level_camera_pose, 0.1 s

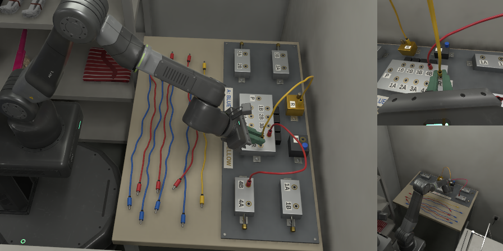R 199 1071 707, 75 65 12, 16 0 -99, 9. Base. Camera 1948, 0 82 57, 100 0 0
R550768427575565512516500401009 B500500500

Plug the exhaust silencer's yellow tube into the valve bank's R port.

R550769427575565512516500401000
